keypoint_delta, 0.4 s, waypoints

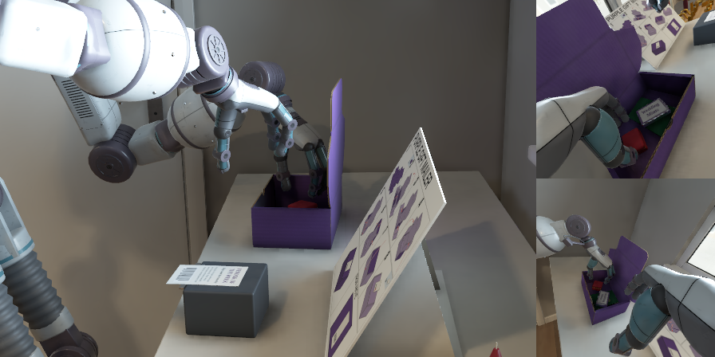R -43 324 1320, -3 96 29, 82 -14 56, 93, tips 22 1 153, 30 115 155, 6 114 154. L 53 467 1583, 0 100 0, -76 1 64, 57, tips 21 -19 153, 30 -96 154, 6 -97 154. Base. Camera 543, -1 27 96, 100 4 0

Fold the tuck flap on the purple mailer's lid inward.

R500500500496501497503500503t500499500i500500500m500500500 L500459500495500503502501497i500499500m500499500 B500500500
